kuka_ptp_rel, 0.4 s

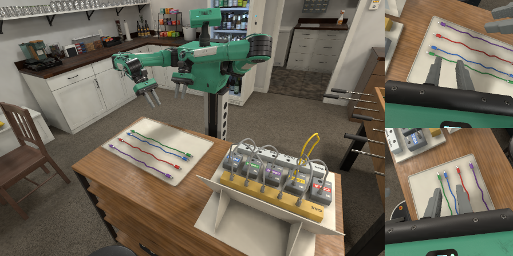R joints 98 25 -84 90 107 -62 -16, 631 50 325, 10 61 -79, 98 -17 -1, 27. L joints 123 33 -103 129 78 -87 106, 511 110 329, 61 12 -79, 18 -98 0, 27. Torso joints 699. Base. Camera 1237 701 775, -67 -48 -57, -55 83 -5

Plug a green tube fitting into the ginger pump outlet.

R: PTP_REL {A1 -0.01, A2 -0.09, A3 -0.02, A4 -0.11, A5 0.00, A6 -0.01, A7 -0.02}
L: PTP_REL {A1 -0.03, A2 0.09, A3 -0.03, A4 -0.01, A5 -0.05, A6 0.05, A7 -0.07}
SET_base({forward 9.2, left -37.4, turn_left -0.22})
